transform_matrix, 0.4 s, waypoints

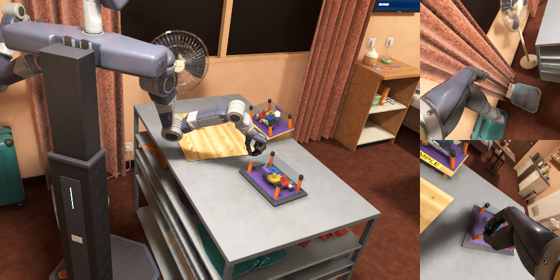R 272 -571 121, 1 1 -100, 54 -84 0, 8, tips 15 35 124, 23 59 126, 5 57 125, -10 43 56, -22 42 51. L 367 494 325, 0 0 -100, -100 0 0, 96, tips 15 12 123, 21 -106 124, 4 -106 125, -13 -107 122, -28 -104 102. Base. Camera -1013 -669 924, 84 19 -52, 28 -96 10
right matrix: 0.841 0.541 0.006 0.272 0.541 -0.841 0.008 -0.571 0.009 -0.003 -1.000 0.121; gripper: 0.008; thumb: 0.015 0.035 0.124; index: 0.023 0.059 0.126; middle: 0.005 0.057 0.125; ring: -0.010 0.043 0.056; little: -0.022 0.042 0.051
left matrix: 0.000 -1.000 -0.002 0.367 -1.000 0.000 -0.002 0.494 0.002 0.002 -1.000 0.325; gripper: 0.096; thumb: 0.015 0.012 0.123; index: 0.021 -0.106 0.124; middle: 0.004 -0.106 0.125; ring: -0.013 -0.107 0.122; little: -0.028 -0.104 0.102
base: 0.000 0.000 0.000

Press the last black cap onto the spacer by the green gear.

right matrix: 0.841 0.542 0.003 0.270 0.542 -0.841 0.004 -0.572 0.005 -0.002 -1.000 0.113; gripper: 0.000; thumb: 0.018 0.058 0.115; index: 0.021 0.045 0.120; middle: 0.005 0.048 0.120; ring: -0.010 0.042 0.056; little: -0.021 0.041 0.052
left matrix: 0.000 -1.000 -0.002 0.367 -1.000 0.000 -0.002 0.495 0.002 0.002 -1.000 0.325
base: 0.000 0.000 0.001
